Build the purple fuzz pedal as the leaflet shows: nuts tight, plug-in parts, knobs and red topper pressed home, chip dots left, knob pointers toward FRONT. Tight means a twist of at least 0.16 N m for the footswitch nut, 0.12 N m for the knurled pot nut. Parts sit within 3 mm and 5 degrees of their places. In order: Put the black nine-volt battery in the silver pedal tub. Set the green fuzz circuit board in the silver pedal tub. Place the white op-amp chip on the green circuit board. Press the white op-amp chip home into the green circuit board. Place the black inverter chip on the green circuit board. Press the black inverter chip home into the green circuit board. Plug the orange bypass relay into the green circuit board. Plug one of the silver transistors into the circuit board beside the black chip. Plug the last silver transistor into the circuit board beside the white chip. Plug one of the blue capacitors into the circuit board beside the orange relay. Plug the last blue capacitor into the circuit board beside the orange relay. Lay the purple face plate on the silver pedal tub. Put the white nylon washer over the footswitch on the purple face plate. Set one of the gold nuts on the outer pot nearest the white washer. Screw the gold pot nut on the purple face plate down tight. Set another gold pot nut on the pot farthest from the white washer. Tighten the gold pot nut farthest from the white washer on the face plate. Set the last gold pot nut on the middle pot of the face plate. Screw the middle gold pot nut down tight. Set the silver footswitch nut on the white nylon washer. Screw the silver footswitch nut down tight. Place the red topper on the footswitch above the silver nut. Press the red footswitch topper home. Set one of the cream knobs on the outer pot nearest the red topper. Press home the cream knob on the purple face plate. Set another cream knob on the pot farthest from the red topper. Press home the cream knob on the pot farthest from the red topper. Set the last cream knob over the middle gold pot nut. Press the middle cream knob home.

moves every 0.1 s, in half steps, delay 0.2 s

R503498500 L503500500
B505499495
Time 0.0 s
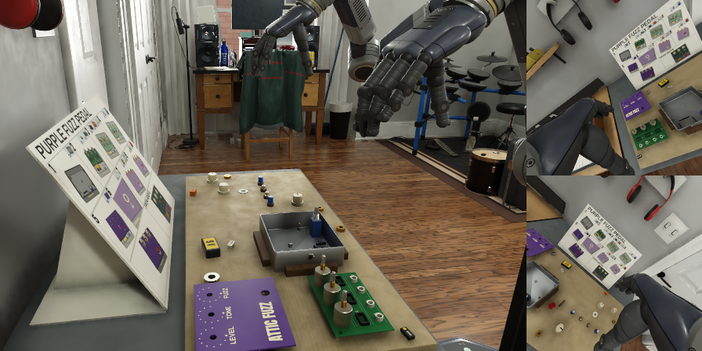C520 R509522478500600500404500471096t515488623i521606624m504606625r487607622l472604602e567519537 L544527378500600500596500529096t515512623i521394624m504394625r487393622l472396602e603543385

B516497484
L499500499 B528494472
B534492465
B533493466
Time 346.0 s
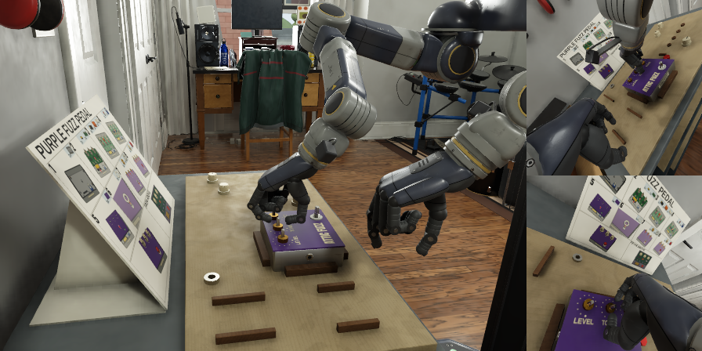C520 R507584419502600500402502521013t517528606i517566608m506544574r490540565l478539558e532500485 L546568374498600501597502476028t515483624i515424625m506457574r490460566l479461559e629556330

hold
hold
R500514503500458497500t501501500e498494533
R499526501501416499500t501503499i501497499m500500499r500500499e496496565
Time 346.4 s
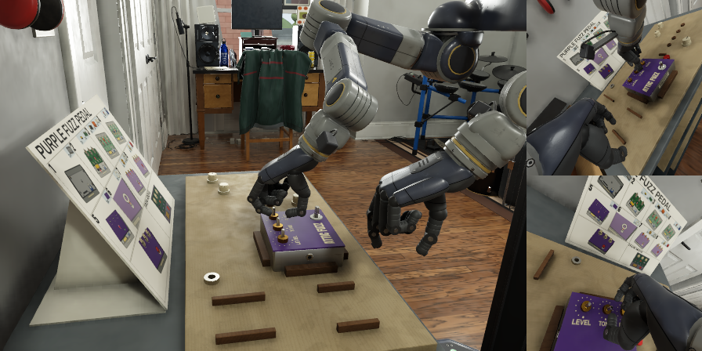C520 R507581419502600500402502521013t517528606i517566608m506543574r490540566l479539559e532498486 L546568374498600501597502476028t515483624i515424625m506457574r490460566l479461559e629556330

R500522503500400500500t500501500i500499500m499500500r501500500e498502581
R501514501499400499500t500504499i500496499m500500499r500500499l500500499e502502576
R501508501499414501500t500499500i500500501m500500501r500500501l500500501e505496557
R501506501499428501500t500503499i500497499m500500499r500500499l500500499e507488535
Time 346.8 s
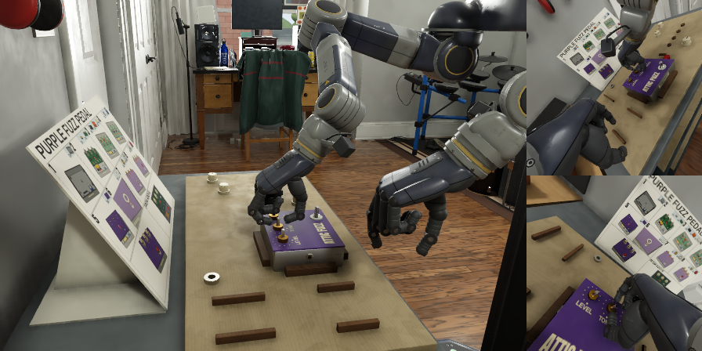C520 R506585419503600502404503472010t517529606i518565607m506543574r490540566l479539559e531498497 L546568374498600501597502476028t515483624i515424625m506457574r490460566l479461559e629556329

R501504501500436500500t500499501i500501501m500500501r500500501l500500501
R499502501500458500500i500501500
R501500501497484500500
Rt500499500
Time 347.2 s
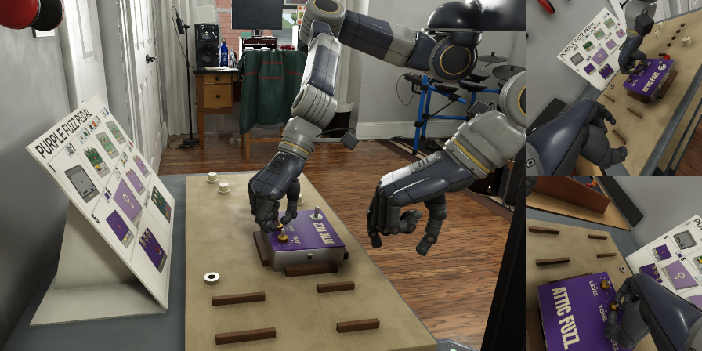C520 R506587419501600503435503424008t517531606i518564607m506543573r490540566l479539559e532496506 L546568374498600501597502476028t515483624i515424625m506457574r490460566l479461559e629556330

R501498501500500500500
hold
R503500500
hold
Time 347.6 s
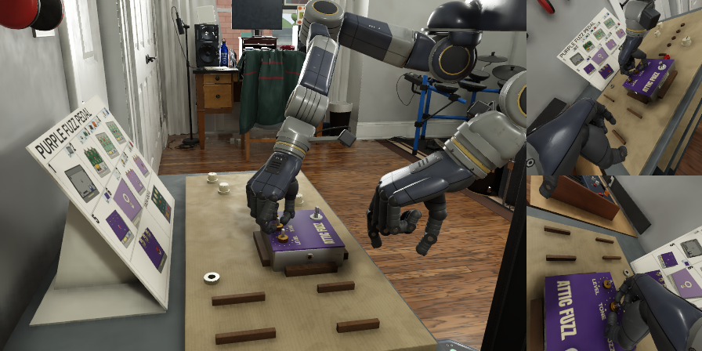C520 R506587419501600502441503420010t517530606i518565608m506543574r490540567l479539560e532497507 L546568374498600501597502476028t515483624i515424625m506457574r490460566l479461559e629556330

Rt500502500i500498500
R501498501500502500500t500505500i500495500
R501498501500506500500
R501500501500522500500i500500499
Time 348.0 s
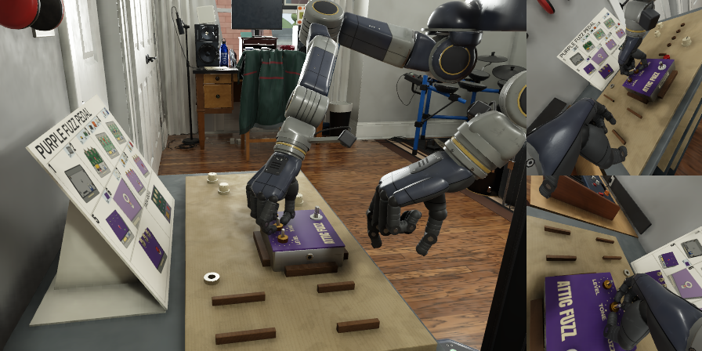C520 R506587419501600502441503420009t517530606i518564608m506543574r490540567l479539560e532498507 L546568374498600501597502476028t515483624i515424625m506457574r490460566l479461559e629556329

R503500503500542500500t500500499i500497499r500500499e499490476
R503498503499554501500t502510494i503487494m500500498r500500497l500500498
R501498501499560501500t503519488i504479487m500500497l501500497e496500465
R501500501500562500500t504524485i505477483m500500497r500500497
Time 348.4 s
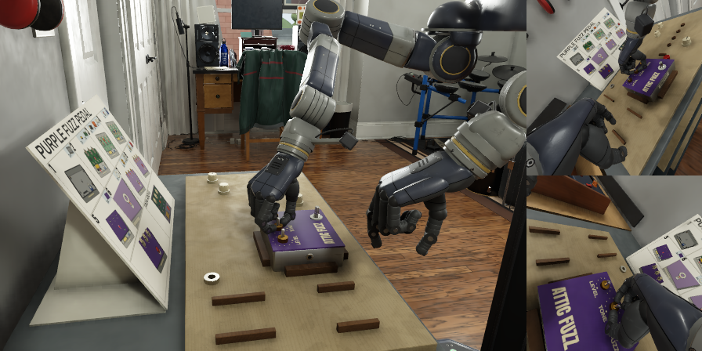C520 R506587419502600502428503431005t517533606i518562608m506543574r490540566l479539560e532496504 L546568374498600501597502476028t515483624i515424625m506457574r490460566l479461559e629556330

R504500501500560500500m500500497r500500497l501501497
R503500503500562500500t507525483i504475482m500500497r500500497e498510449
R501500504500562500500m500500497r500500497l500500498
R501502504500562500500m500500497r500500497l500500498e502508445
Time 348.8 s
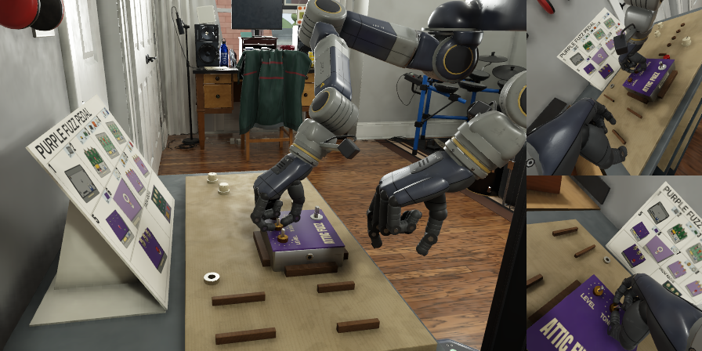C520 R506587418502600501405502469004t513534606i519561608m506543571r490540562l479539557e531497496 L546568374498600501597502476028t515483624i515424625m506457574r490460566l479461559e629556330

R504502501500560500500
R504502501500540500500t511526482i505477483m500500497r500501497l500501498
R504502501501516499500
Rm500500497l500501498
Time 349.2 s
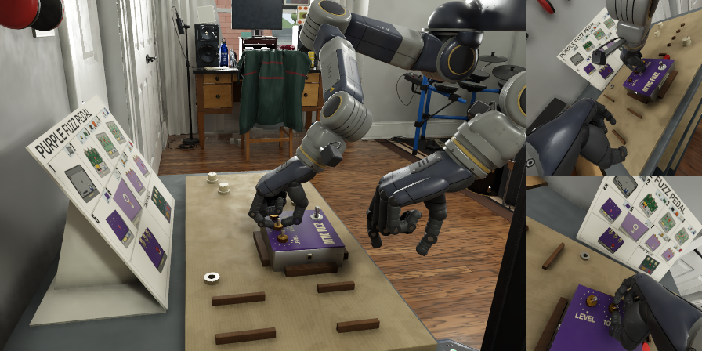C520 R506587419502600499401502515003t511534606i519560608m506543567r490540559l479540554e532499485 L546568374498600501597502476028t515483624i515424625m506457574r490460566l479461559e629556329

Rt513526481m500501498r499501499
R501498501500500500500
hold
Rt514526481m500501499r500502499l500501499
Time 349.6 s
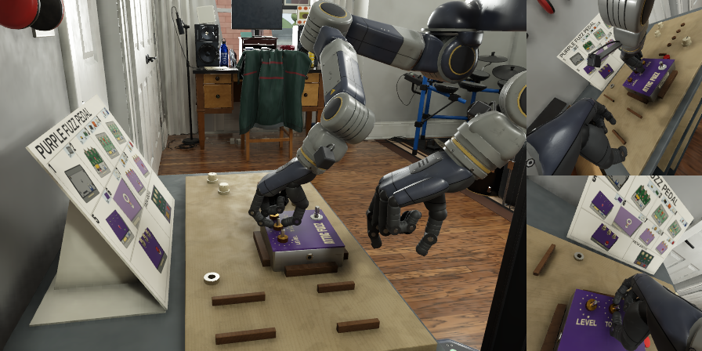C520 R506587419502600500402502521003t510534606i519560608m506544563r490541557l478541551e532500483 L546568374498600501597502476028t515483624i515424625m506457574r490460566l479461559e629556329

hold
Rt514526482i505478484
Rt508513493i502488494r500499500
Rt500499500i500499500m500499501l500499501
Rt500498500i500502500
Rt499497501i499503500
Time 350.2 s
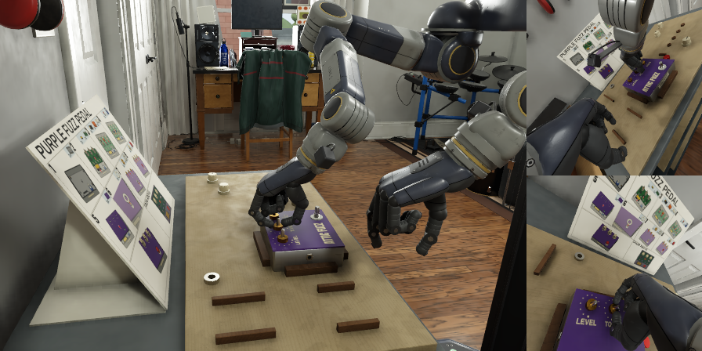C520 R506586419502600500402502521004t510534607i519560608m506545562r490543556l478542551e532500484 L546568374498600501597502476028t515483624i515424625m506457574r490460566l479461559e629556329

Rt499496500i499505500
Rt502495500i499505500m500500503r500499502l501500501
Rt505497499m500500506r500499506l501498503
Rt506498500m500499507r500499506l501499505
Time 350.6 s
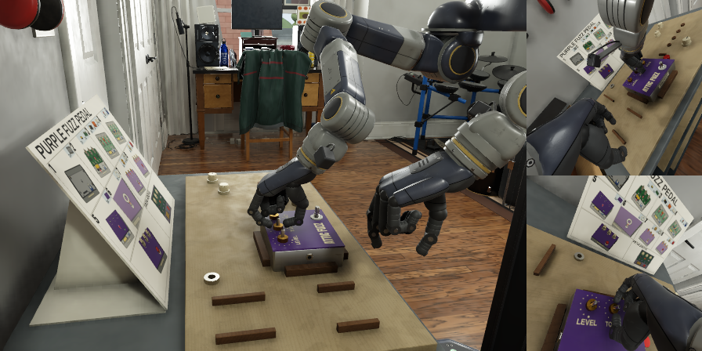C520 R506587418502600500402502521009t509530607i518564608m506544563r490542556l478541551e532500483 L546568374498600501597502476028t515483624i515424625m506457574r490460566l479461559e629556329

R503498503t505500500m500500506r500499503l500499503
R504498504t503500500m500500505r500500502l500500502
R504492504r500500502l500500502
R503482503
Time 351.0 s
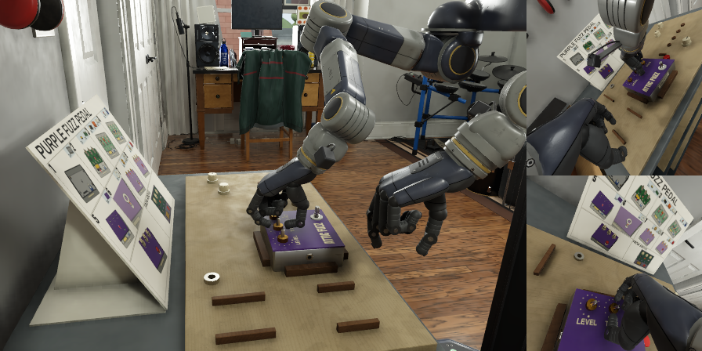C520 R506586419502600500402502521013t516528607i518566608m506544572r490540562l478539556e532500483 L546568374498600501597502476028t515483624i515424625m506457574r490460566l479461559e629556329

R501476501r500500502l500500502
R501474501r500500502
R501480501l501500501
Rl501500501
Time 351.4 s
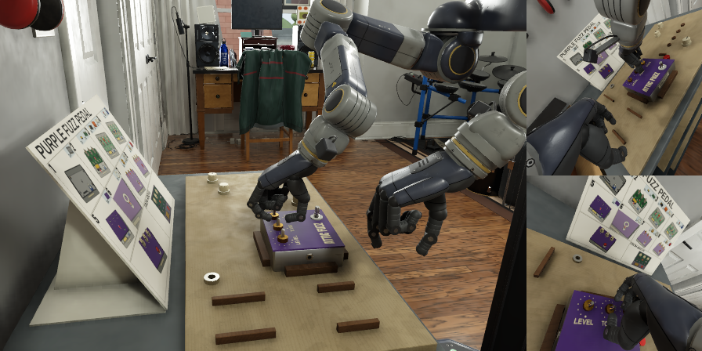C520 R507583419502600500402502521013t517528606i518567608m506544574r490541565l478539558e532498484 L546568374498600501597502476028t515483624i515424625m506457574r490460566l479461559e629556329

hold
hold
R483494486500486500500t500495500i499504499
R462488467500470500500i499505499e500502497
R441490446499454499500t500496500e499510493
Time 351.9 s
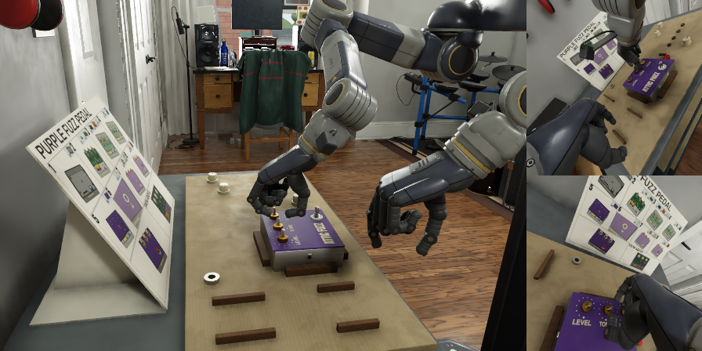C520 R506581419502600500402502521013t517528606i518567608m506544574r490541566l479539559e532497485 L546568374498600501597502476028t515483624i515424625m506457574r490460566l479461559e629556329

R424498428499442499500t500498500e496528487
R416508423499436501500e495548480
R419518428499436501500e496562470
R436534443499448501500e500566466
